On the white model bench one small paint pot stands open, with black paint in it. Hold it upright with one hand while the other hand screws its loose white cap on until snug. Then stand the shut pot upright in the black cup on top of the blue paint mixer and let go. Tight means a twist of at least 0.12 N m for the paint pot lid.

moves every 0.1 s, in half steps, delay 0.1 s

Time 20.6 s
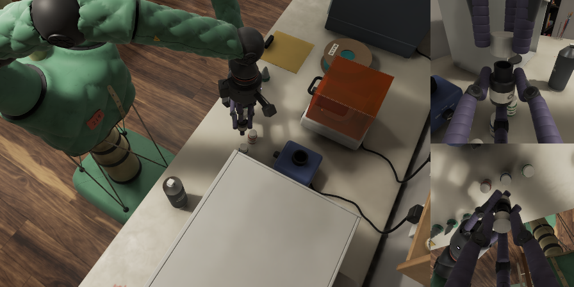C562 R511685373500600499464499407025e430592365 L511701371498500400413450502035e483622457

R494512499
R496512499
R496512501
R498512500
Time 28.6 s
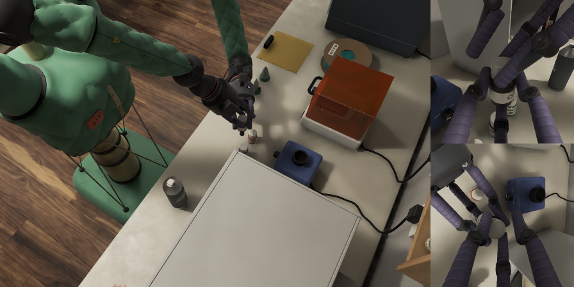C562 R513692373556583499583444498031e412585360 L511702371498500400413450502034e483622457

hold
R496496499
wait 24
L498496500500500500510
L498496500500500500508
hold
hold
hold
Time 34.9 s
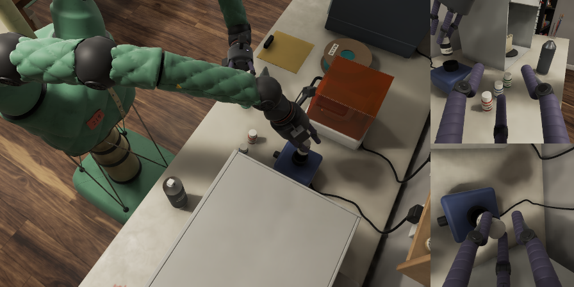C562 R555694353556583493582444491031e437617360 L512697403498500400414450502056e479616478

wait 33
R494508499500500498500
R494520497
R494536497
R494542497500500498500 L498496500
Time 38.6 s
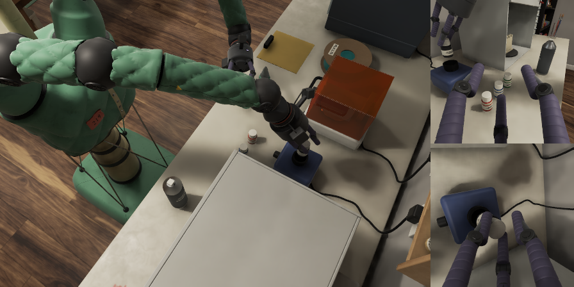C562 R555696353556583493582443491031e437618360 L512697403498500400414450502056e479616478

R496542497
R496536497
R496530499
R496520499
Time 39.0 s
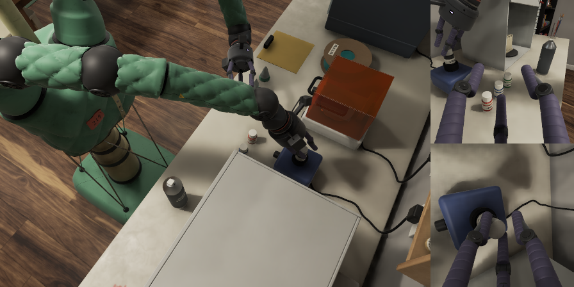C562 R555704353556582493582443491031e438623360 L512696403498500400414450502056e479616478

R496510499
hold
hold
hold
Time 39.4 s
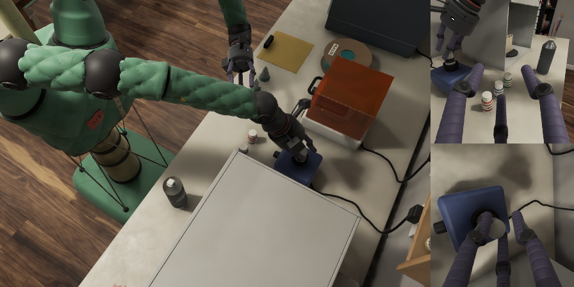C562 R555706352557582493582443491031e438625360 L512696403498500400414450502056e479616478

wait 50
R496496499500500500519
R496498499
hold
hold
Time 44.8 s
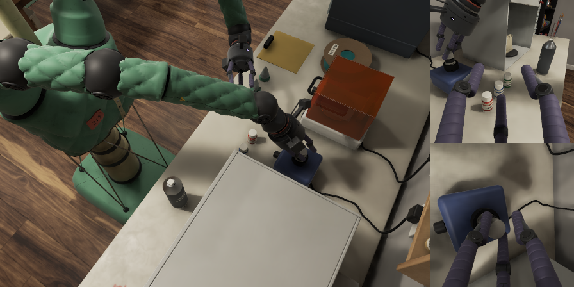C562 R555706352556582493582443491034e438625360 L512696403498500400414450502056e479616478

hold
hold
R494494501
R488486502
R477472502
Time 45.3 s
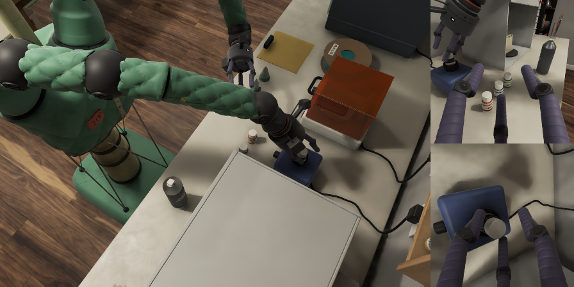C562 R555706352556582493582443491050e438625360 L512696403498500400414450502056e479616478

R463452502
R446436506
R428422509
R411418510
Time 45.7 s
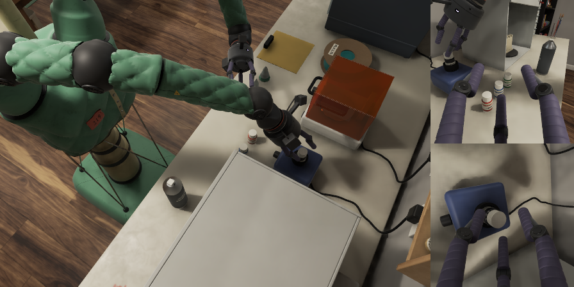C562 R551701353557582493581443491050e435615358 L512696403497500400414450502056e479616478

R407422512
R411432510
R428448509
R446462506
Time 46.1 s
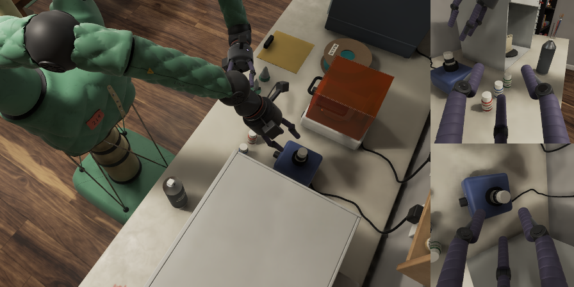C562 R537688355557582493581442491050e425596355 L512696403497500400414450502056e479616478

R467478505
hold
hold
R496496499
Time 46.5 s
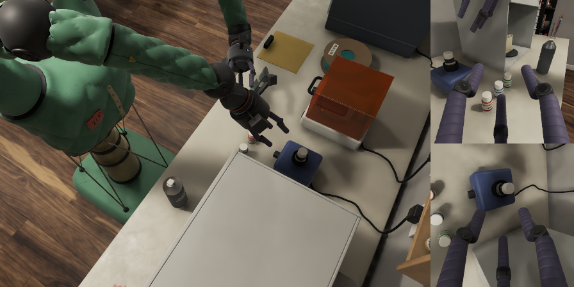C562 R531684355557582493581443491050e420589354 L512696403497500400414450502056e479616478

hold
hold
hold
hold
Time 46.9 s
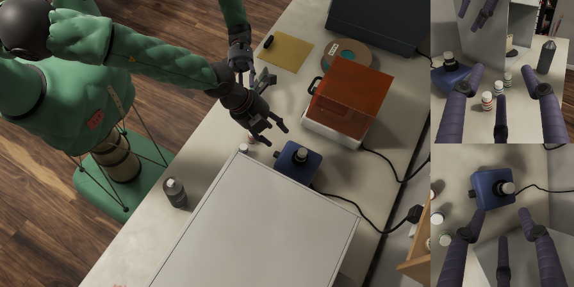C562 R530684355557582493582443491050e420589354 L512696403498500400414450502056e479616478

hold
hold
hold
hold
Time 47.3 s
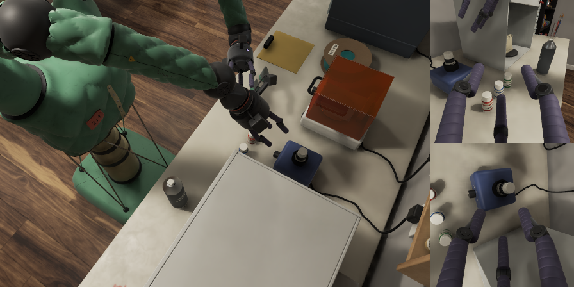C562 R530684355557582493582443491050e420589354 L512696403497500400414450502056e479616478

done
